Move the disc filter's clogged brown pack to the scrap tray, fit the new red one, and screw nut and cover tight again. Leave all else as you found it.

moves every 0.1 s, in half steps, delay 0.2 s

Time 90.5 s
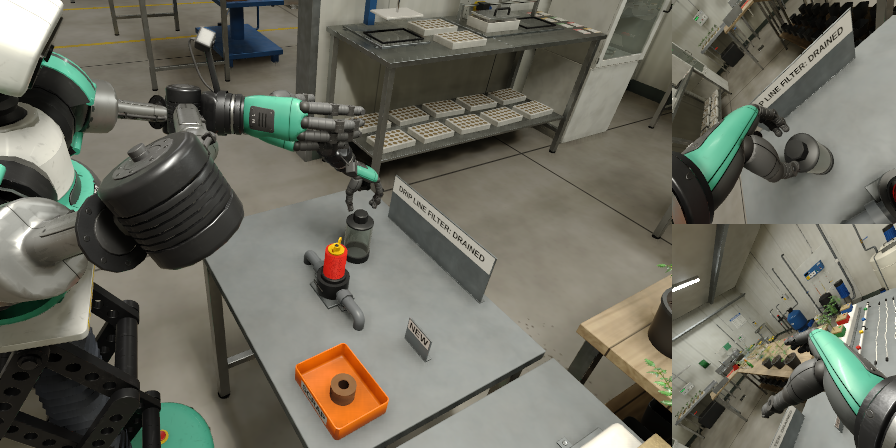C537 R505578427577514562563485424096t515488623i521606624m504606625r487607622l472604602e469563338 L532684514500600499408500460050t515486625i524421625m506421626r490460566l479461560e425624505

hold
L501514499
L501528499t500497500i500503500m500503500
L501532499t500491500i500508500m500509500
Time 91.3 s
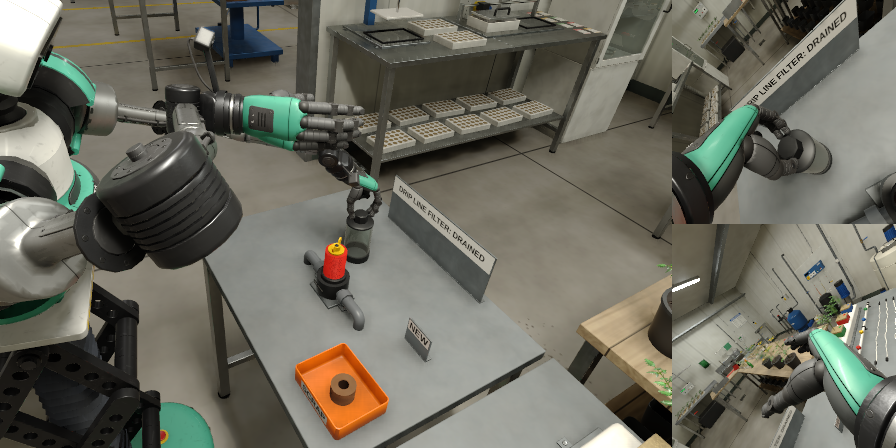C537 R505578427577514562563485424096t515488623i521606624m504606625r487607622l472604602e469563338 L532691515499600500409499459036t515479625i524428625m506429626r490460566l479461560e427626501

Lt503465487i498513495m499512493r500500497
Lt504460483i498518494m499517492l501500497
Li498519494m499517492r500500497
L500498500t505460483i497522493m500520492r500500497l501499497
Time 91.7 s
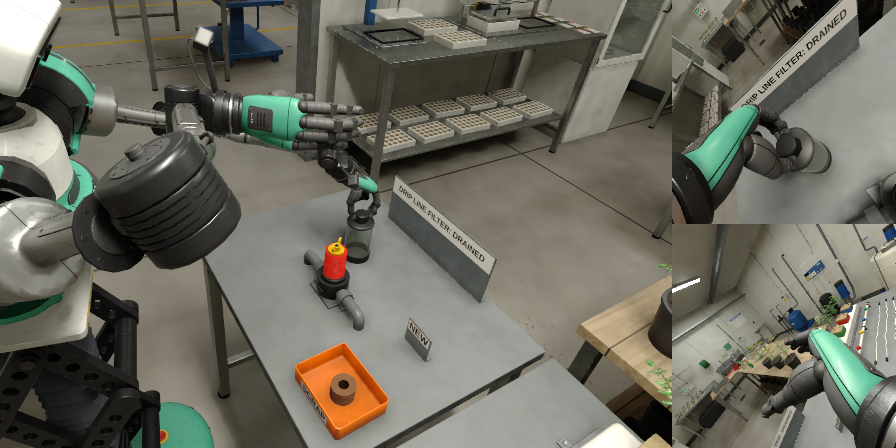C537 R505578427577514562563485424096t515488623i521606624m504606625r487607622l472604602e469563338 L532692515500600500409500459030t515476624i524430625m506431625r490460565l478461558e427627501

L500480500r500500497
L500456500500498500500r500500497l500500498
L497424494500494500500m499521491r500500497l500500498
L493402484500492500500
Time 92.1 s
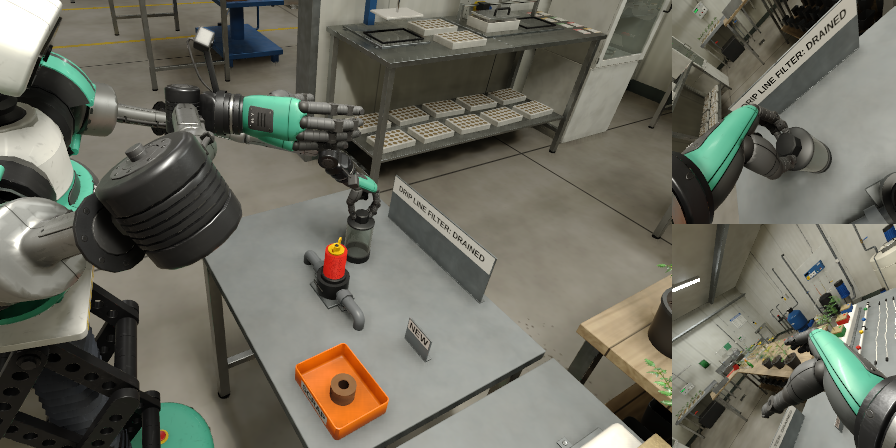C537 R505578427577514562563485424096t515488623i521606624m504606625r487607622l472604602e469563338 L532691515499600500409499459029t515475624i524430625m507432625r490460561l479460555e427626501

L486386469500488500500r500499497l500499498e488462531
L478382452500484500500e491460528
L470386434501482501500
L466396422500482503500
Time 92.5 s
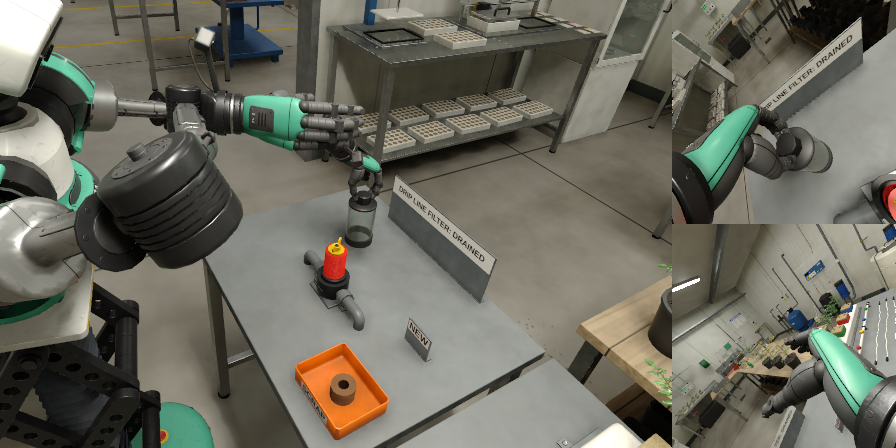C537 R505578427577514562563485424096t515488623i521606624m504606625r487607622l472604602e469563338 L531672511500600500412500453029t515475624i524431625m507432625r490460558l479460553e424621507

L462410409499482501500r499499499l500499499
L458426402499482501500
L458450402500484503500
L462474412501488501500
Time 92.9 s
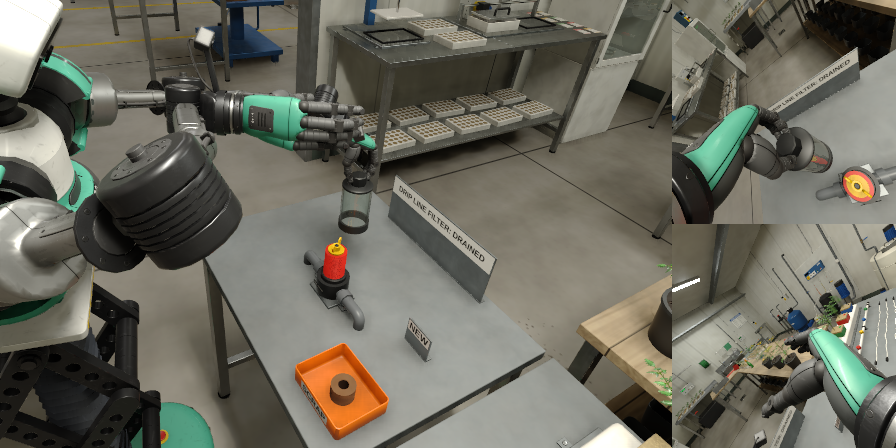C537 R505578427577514562563485424096t515488623i521606624m504606625r487607622l472604602e469563338 L524650495500600500419500441029t515475624i524431625m507432625r490459557l478459551e424615510

L473504437e510502487
L485526464499496501500e504506493
L493522484
hold
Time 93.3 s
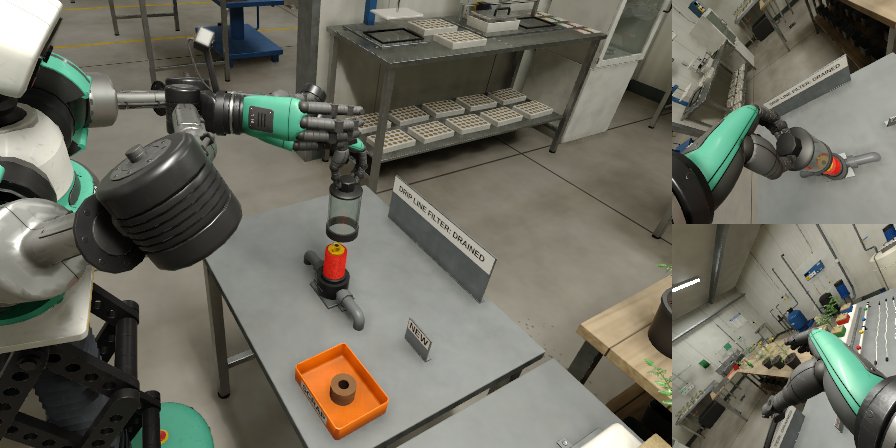C537 R505578427577514562563485424096t515488623i521606624m504606625r487607622l472604602e469563338 L517644477501600501424501434029t515475624i524431625m507432625r490458556l478458551e427614507

hold
hold
hold
hold
L500512500500490500500
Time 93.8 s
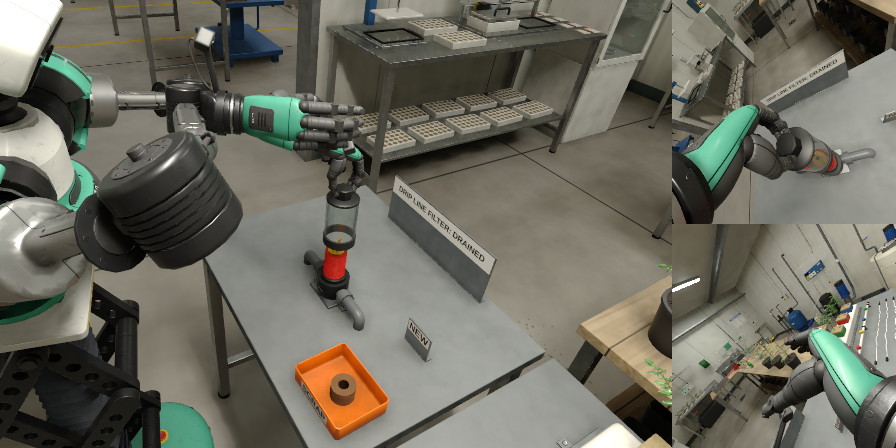C537 R505578427577514562563485424096t515488623i521606624m504606625r487607622l472604602e469563338 L516647475500600500425500434029t515475624i524431625m507432625r490458556l478458551e427615506

L499528499500480500500
L499544499501470501500
L499552496501464501500
L500558497500460500500
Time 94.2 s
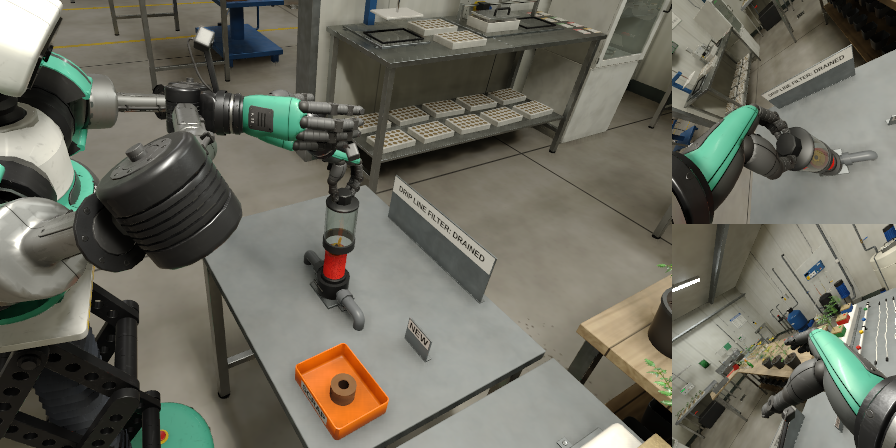C537 R505578427577514562563485424096t515488623i521606624m504606625r487607622l472604602e469563338 L516651475500600500432500426029t515475624i524431625m507432625r490458556l478458551e428616505

L500558497500458500500t506460482r500499500
L497556497500460500500
L497552497500464500500
L499542499500470500500
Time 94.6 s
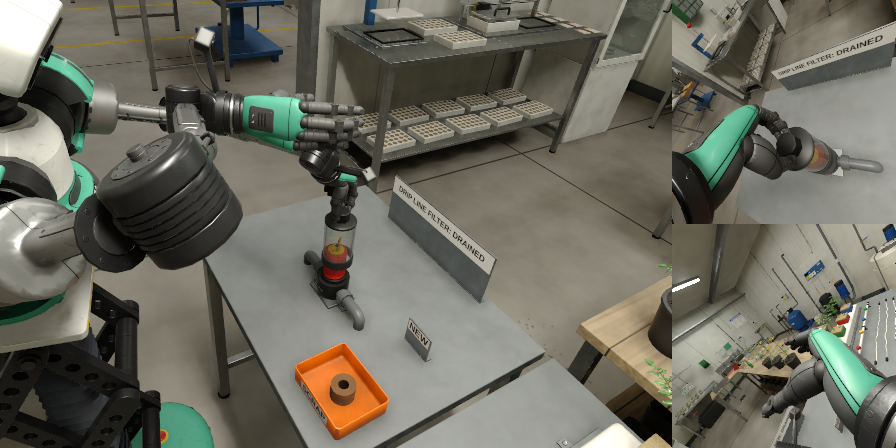C537 R505578427577514562563485424096t515488623i521606624m504606625r487607622l472604602e469563338 L516664475500600500457500410029t515475624i524430625m507432625r490458556l478458551e432622498

L499532499500478500500
L499520499500488500500
L499512499
L500510500
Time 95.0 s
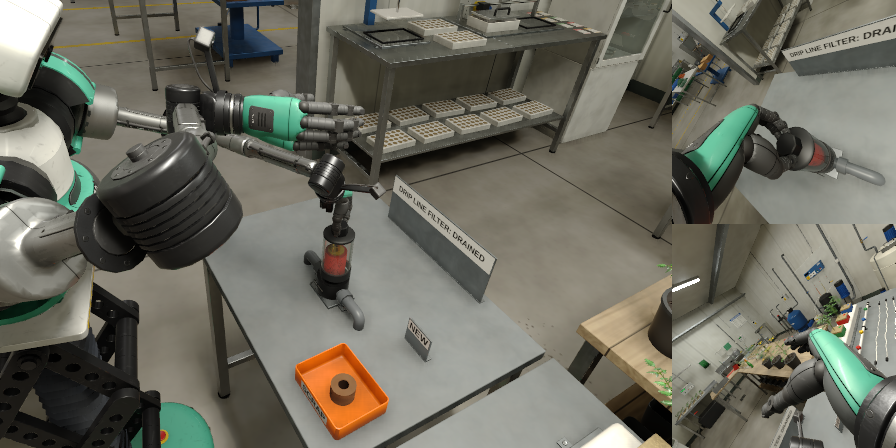C537 R505578427577514562563485424096t515488623i521606624m504606625r487607622l472604602e469563338 L516673475500600500476500403029t516475624i524430625m507432625r490457556l478458551e434626491

L500510500
L499512501
hold
hold
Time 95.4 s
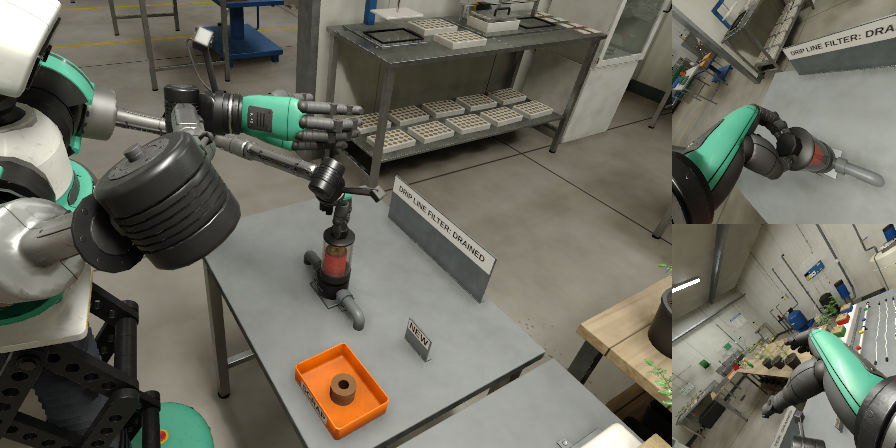C537 R505578427577514562563485424096t515488623i521606624m504606625r487607622l472604602e469563338 L516674474500600500477500403029t516475624i524430625m507432625r490457556l478458551e434626490

L501510507499544501500t504462484m499519492e477494545
L504510510500590500500t503466487i498519494m499517494
L501510510500610500500t502468489i498518495m499515495
L497506503499612499500t502471490i498517495m499514495
